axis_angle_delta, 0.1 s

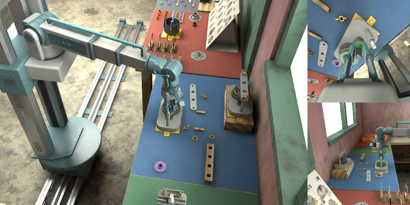R 694 -213 95, 0 0 -100, -80 -61 0, 22. Camera 788 -1183 1134, -12 69 -72, 99 17 0

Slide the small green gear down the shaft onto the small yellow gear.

position: 0.0 0.0 -0.3; rotation: -0.27 -0.96 0.06 0.1; gripper: 3.3
